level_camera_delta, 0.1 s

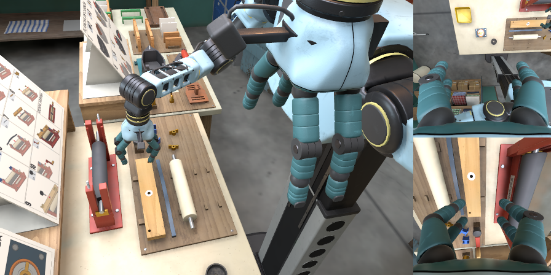R -149 682 622, -8 100 -2, -96 -9 -26, 56, tips 19 -36 131, 19 36 131, -19 36 131, -19 -36 131. L 98 217 233, 0 100 0, -22 0 98, 112, tips 19 66 131, 19 -66 131, -19 -66 131, -19 66 131. Base. Camera 1636, 5 69 72, 100 -7 0

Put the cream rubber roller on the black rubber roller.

R573514499499500504501t500500499i500501500m500501500r500500500 L500500500500500500500 B500500500
